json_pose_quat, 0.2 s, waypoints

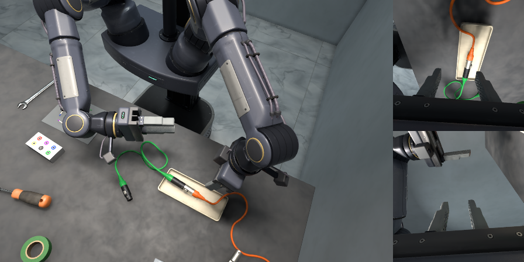R 426 310 160, -52 85 3, -15 -5 -99, 34. L 461 473 123, 2 -32 -95, 100 6 1, 60. Camera 725 519 721, -49 -22 -85, -51 86 8
{"right": {"position": [0.426, 0.310, 0.160], "rotation": [0.675, -0.681, -0.137, 0.248], "gripper": 0.034}, "left": {"position": [0.461, 0.473, 0.123], "rotation": [0.120, 0.678, 0.717, -0.109], "gripper": 0.060}}

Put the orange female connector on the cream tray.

{"done": true}
